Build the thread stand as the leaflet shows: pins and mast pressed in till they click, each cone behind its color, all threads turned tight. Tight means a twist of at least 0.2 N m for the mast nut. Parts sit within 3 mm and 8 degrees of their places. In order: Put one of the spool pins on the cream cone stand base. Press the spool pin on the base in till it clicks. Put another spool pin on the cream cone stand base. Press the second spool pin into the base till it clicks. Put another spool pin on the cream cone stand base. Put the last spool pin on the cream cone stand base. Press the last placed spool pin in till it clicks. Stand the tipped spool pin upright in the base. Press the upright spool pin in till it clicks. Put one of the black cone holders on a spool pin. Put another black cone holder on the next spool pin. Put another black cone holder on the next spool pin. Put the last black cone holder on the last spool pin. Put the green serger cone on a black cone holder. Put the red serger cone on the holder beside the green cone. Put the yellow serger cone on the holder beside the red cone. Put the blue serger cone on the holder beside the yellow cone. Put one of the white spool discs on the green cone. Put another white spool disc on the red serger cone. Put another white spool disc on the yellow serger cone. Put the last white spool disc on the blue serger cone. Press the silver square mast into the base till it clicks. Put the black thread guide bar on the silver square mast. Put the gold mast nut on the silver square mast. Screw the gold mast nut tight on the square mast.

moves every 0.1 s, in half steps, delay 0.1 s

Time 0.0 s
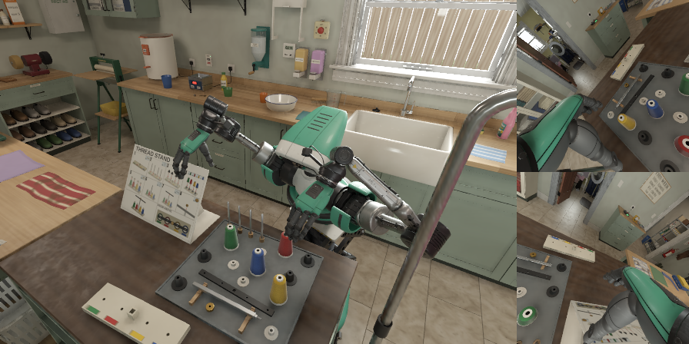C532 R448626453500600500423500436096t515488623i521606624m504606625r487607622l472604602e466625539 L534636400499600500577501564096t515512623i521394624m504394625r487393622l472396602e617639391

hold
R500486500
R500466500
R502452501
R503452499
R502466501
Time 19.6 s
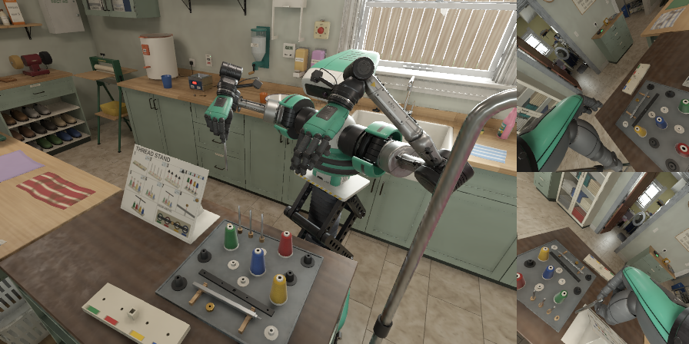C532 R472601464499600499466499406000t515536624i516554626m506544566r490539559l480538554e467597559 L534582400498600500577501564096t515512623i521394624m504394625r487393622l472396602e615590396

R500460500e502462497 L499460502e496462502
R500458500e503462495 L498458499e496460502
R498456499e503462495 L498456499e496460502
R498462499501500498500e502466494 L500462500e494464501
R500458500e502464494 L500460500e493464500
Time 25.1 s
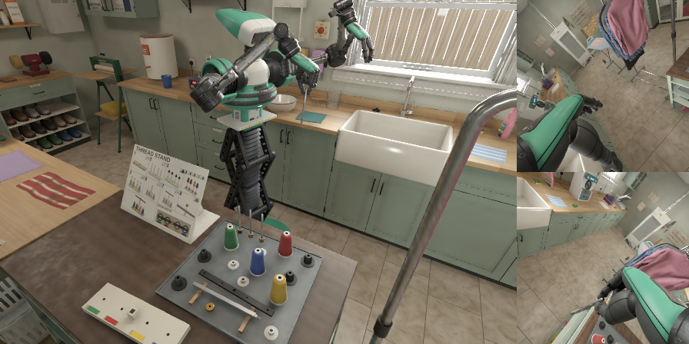C532 R545574509500600500597500475000t515536624i516554626m506544566r490539559l480538554e456575497 L603555578500600499429501570096t515512623i521394624m504394625r487393622l472396602e600566655

B472469565
B474471561
B476474557
B478476552
B479478547
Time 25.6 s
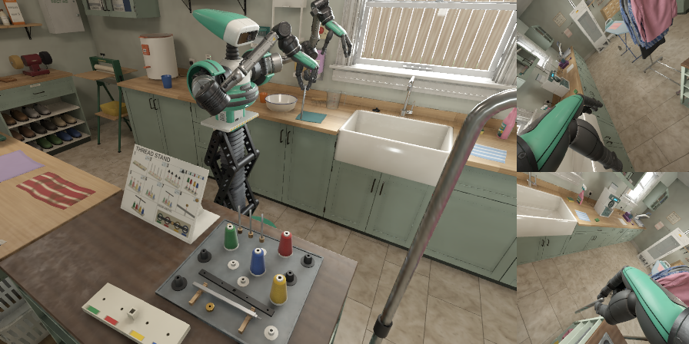C532 R546574523500600500600500498000t515536624i516554626m506544566r490539559l480538554e462575490 L587555603501600499415501552096t515512623i521394624m504394625r487393622l472396602e566566677

B482480542
B484483537
L503500499 B486486532
B488488527
B491491521
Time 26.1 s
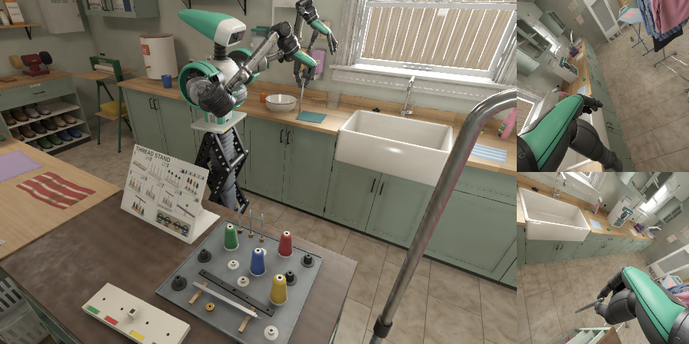C532 R545574531500600500599500512000t515536624i516554626m506544566r490539559l480538554e467575487 L574555616501600499408501539096t515512623i521394624m504394625r487393622l472396602e542566686

B493493515
B495496509
B498498505
hold
hold
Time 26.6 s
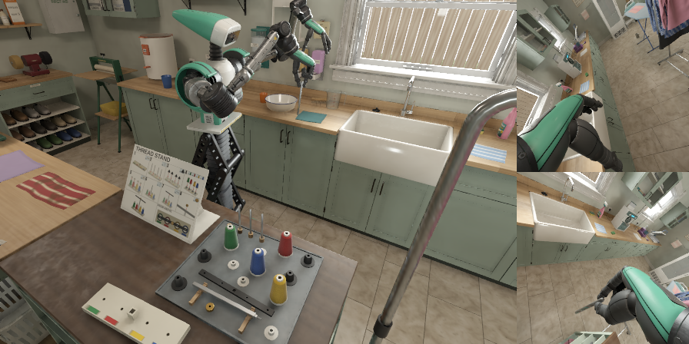C532 R545574534500600500598500517000t515536624i516554626m506544566r490539559l480538554e468575486 L569555620501600500406501534096t515512623i521394624m504394625r487393622l472396602e534566689

hold
hold
hold
hold
B505497497
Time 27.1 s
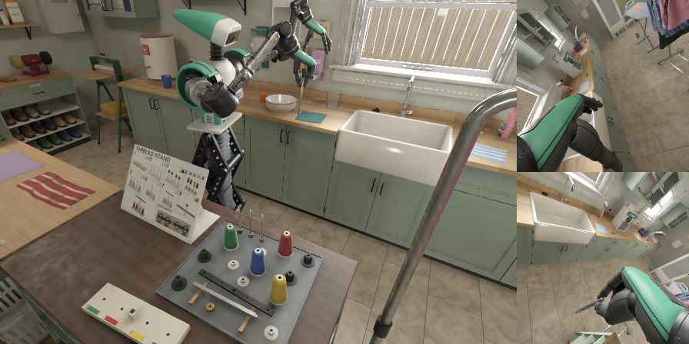C532 R545574534500600500598500517000t515536624i516554626m506544566r490539559l480538554e468575486 L570555621500600500406501534096t515512623i521394624m504394625r487393622l472396602e534566689

B514493492
B523489487
B529486483
B532484482
B530485483
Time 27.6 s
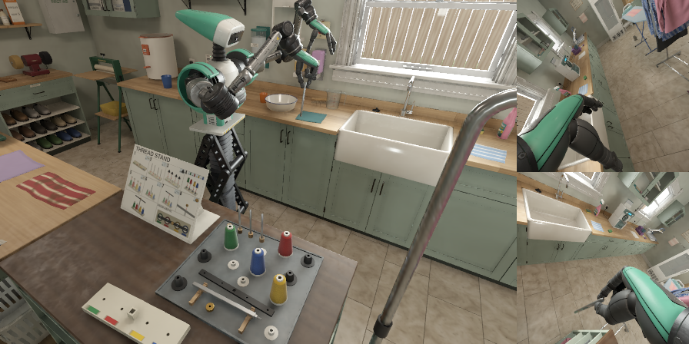C532 R548574526500600500599500514000t515536624i516554626m506544566r490539559l480538554e471575479 L576555611501600499407501537096t515512623i521394624m504394625r487393622l472396602e543566680

B524488486
B515493491
hold
hold
hold
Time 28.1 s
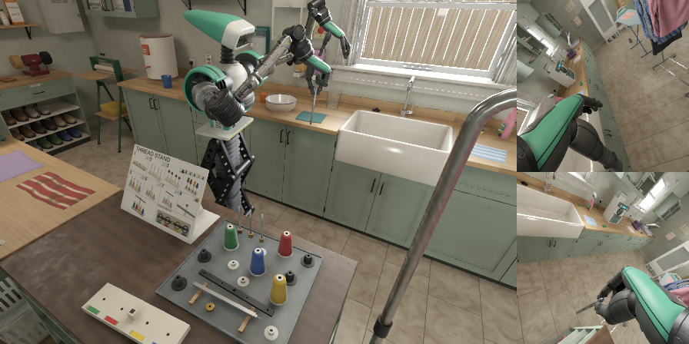C532 R555575511500600500599500510000t515536624i516554626m506544566r490539559l480538554e474575470 L585555595500600500409500541096t515512623i521394624m504394625r487393622l472396602e554566667

hold
hold
hold
hold
hold
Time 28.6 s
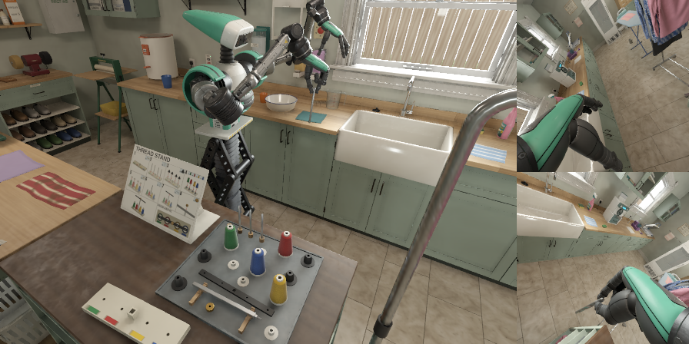C532 R554575512500600500599500510000t515536624i516554626m506544566r490539559l480538554e474575470 L585555596500600500409501541096t515512623i521394624m504394625r487393622l472396602e554566668

hold
R486504485500506500500
R475514459500512500500
R462524431500520500500
R451530416500524500500
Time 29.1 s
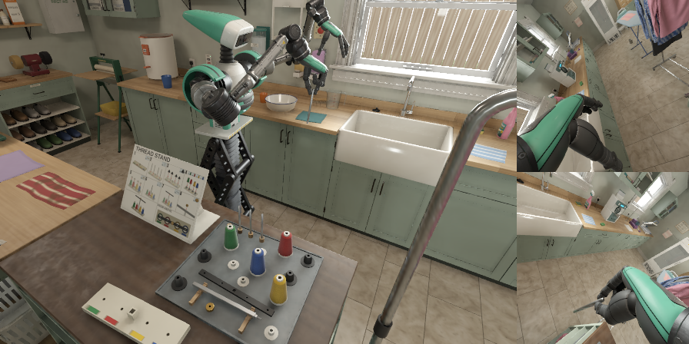C532 R552575511500600500600500507000t515536624i516554626m506544566r490539559l480538554e470576468 L584555597500600499409501541096t515512623i521394624m504394625r487393622l472396602e554566668

R444532408500526500500
R443530410499526502500
R443530413499528502500
R446530412499528502500
R445532410499528502500
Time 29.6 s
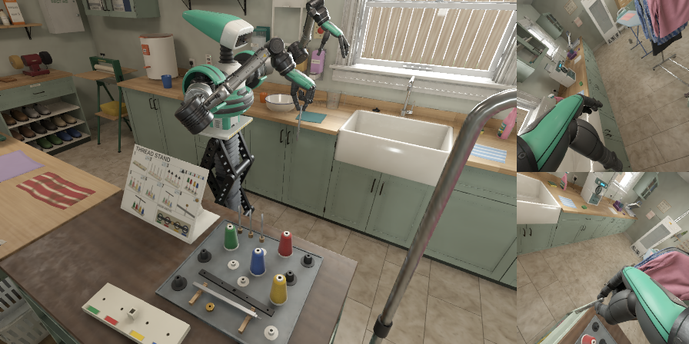C532 R538584486500600500599500483000t515536624i516554626m506544566r490539559l480538554e448581463 L584555597500600499409501541096t515512623i521394624m504394625r487393622l472396602e554566668

R445532410500526500500
R444532408500526500500
R444532408500528500500
R445532410499528502500
R445532410499528502500
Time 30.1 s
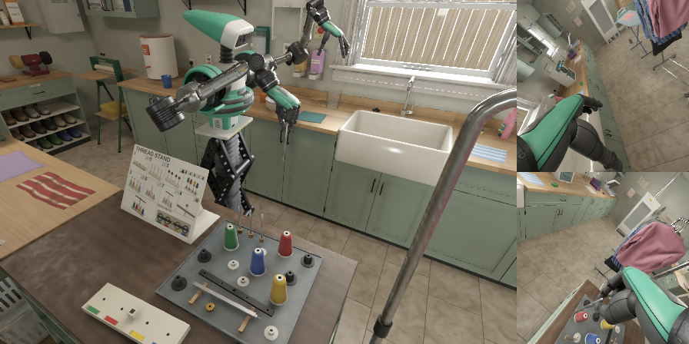C532 R524592463500600500592500460000t515536624i516554626m506544566r490539559l480538554e424580466 L584555597500600499409501541096t515512623i521394624m504394625r487393622l472396602e554566668

R445530410500528500500
R445532410500528500500e452490521
R445532410498526499500
R445530410498526499500
R444532408499528502500
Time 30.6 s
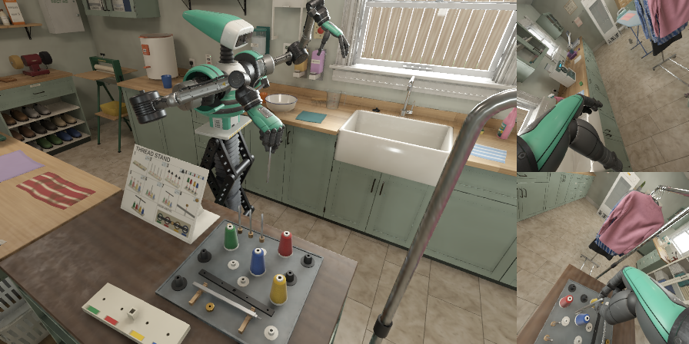C532 R509601440500600500579500439000t515536624i516554626m506544566r490539559l480538554e410577471 L584555597500600499409501541096t515512623i521394624m504394625r487393622l472396602e554566668

R445532410499528502500
R444532411499528502500
R440534413498528499500
R435534417498530499500
R429536423500532500500
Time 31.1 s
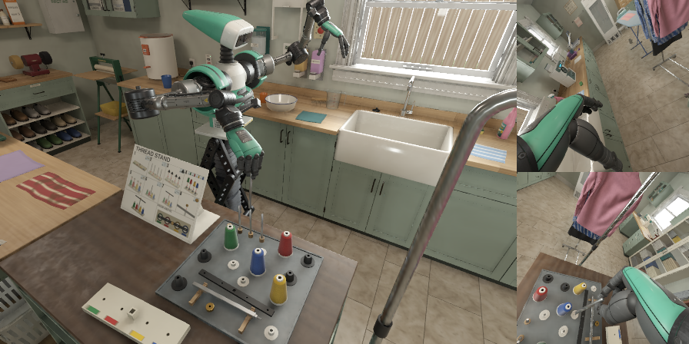C532 R494609416499600500562500421000t515536624i516554626m506544566r490539559l480538554e405575475 L584555597500600499409501541096t515512623i521394624m504394625r487393622l472396602e554566668

R425536429499534502500
R421540434497534501500e487502508
R417540441497534501500e481500514
R412540447500534500500
R407542456500536500500
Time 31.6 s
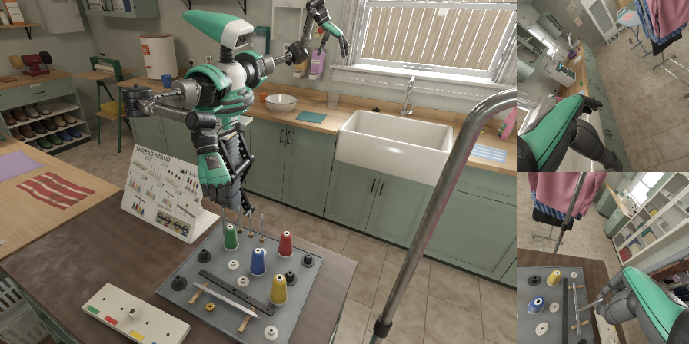C532 R475620398499600499536500407000t515536624i516554626m506544566r490539559l480538554e401574477 L584555597500600499409501541096t515512623i521394624m504394625r487393622l472396602e554566668

R404544463500536500500
R403544472499536502500
R402542477499538502500
R400542483499538502500
R399544485500536500500
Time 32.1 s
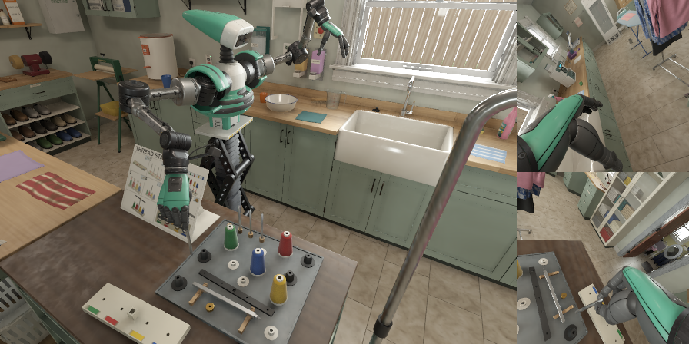C532 R450631389498600500505500400000t515536624i516554626m506544566r490539559l480538554e397571481 L584555597500600499409501541096t515512623i521394624m504394625r487393622l472396602e554566668

R398542486500536500500
R398544486500536500500
R400544487499536502500e495504504
R400544487499536502500e497510501
R400542487500536500500
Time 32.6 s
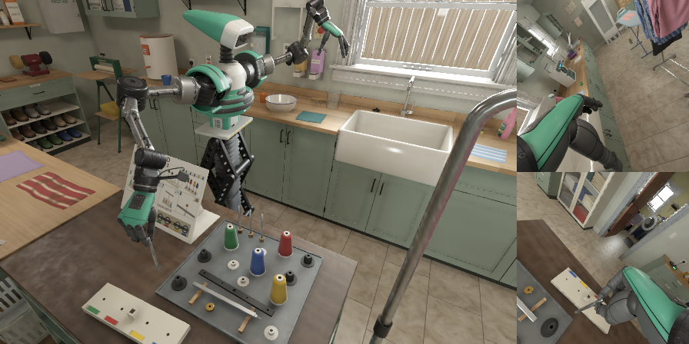C532 R423642386498600500472499404000t515536624i516554626m506544566r490539559l480538554e394570483 L584555597500600499409501541096t515512623i521394624m504394625r487393622l472396602e554566668

R398542486500536500500
R398542486499536502500
R400544487499536502500
R403542487500536500500
R407540487500534500500
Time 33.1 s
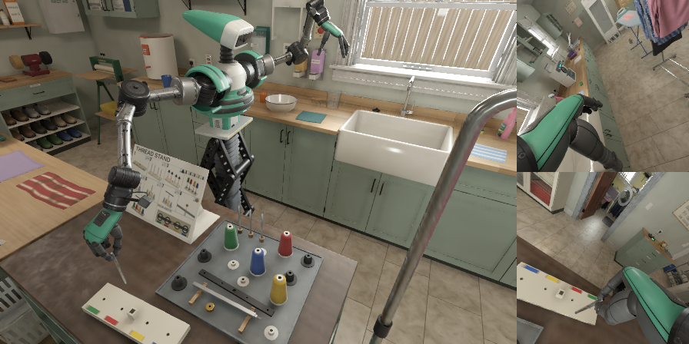C532 R397654382498600500443499418000t515536624i516554626m506544566r490539559l480538554e396574481 L584555597500600499409501541096t515512623i521394624m504394625r487393622l472396602e554566668

R425532490499528502500
R447522493499520502500
R473510496
hold
R500498500
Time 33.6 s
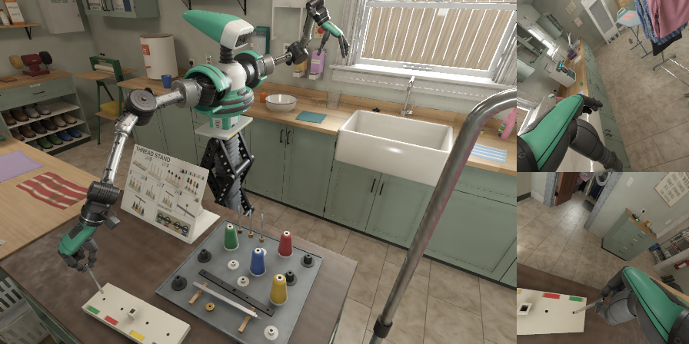C532 R380661380498600500427499431000t515536624i516554626m506544566r490539559l480538554e402579476 L584555597501600499409501541096t515512623i521394624m504394625r487393622l472396602e554566668

hold
hold
hold
hold
R502500501
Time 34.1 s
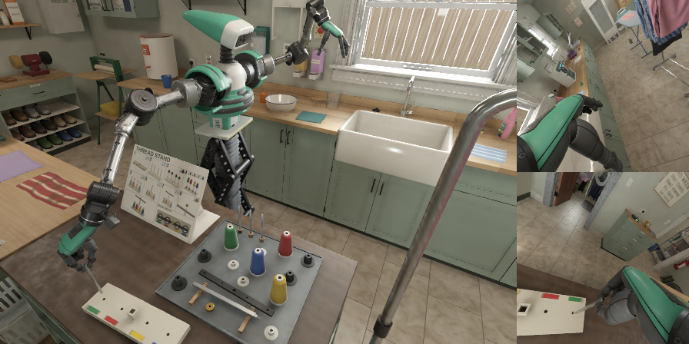C532 R380661380498600500427499431000t515536624i516554626m506544566r490539559l480538554e402579476 L584555597500600499409501541096t515512623i521394624m504394625r487393622l472396602e554566668

R502500501
hold
R500500500500502500500
hold
hold
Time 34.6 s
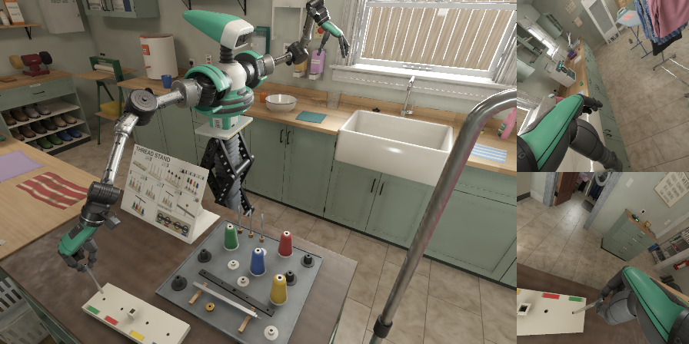C532 R380661380498600500427498432000t515536624i516554626m506544566r490539559l480538554e402579476 L584555597500600499409501541096t515512623i521394624m504394625r487393622l472396602e554566668

R501506503498500503500
R501514506495500504500
R503518507495500504500
R501516506495500504500
R502510504
